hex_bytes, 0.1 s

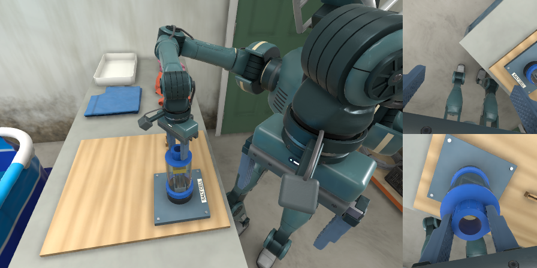R -49 440 440, 0 100 0, -72 0 69, 41. L 120 263 161, 0 100 0, -70 0 71, 110. Base. Camera 1484, 3 65 76, 100 -4 0

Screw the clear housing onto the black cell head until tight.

8008008007FC7FFAB1B6E800800800800800800000800800800
